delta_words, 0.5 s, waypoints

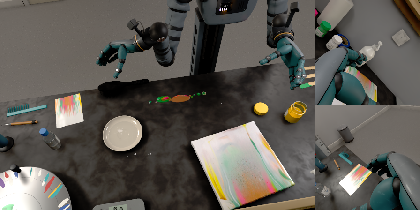R -205 628 585, -55 60 -59, -69 8 72, 84, tips 15 -3 124, 21 96 125, 4 96 125, -12 97 122, -27 96 106. L 355 586 506, -69 12 -71, -72 -9 68, 96, tips 15 12 123, 21 -106 124, 4 -106 125, -13 -107 122, -28 -104 102. Camera 841, -4 83 56, 100 5 0

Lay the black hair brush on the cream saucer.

R down 96 away 51 tipaway 16 cw 31 tipright 8i500501501m500500500r500500500l500502500 L right 0 tipaway 0
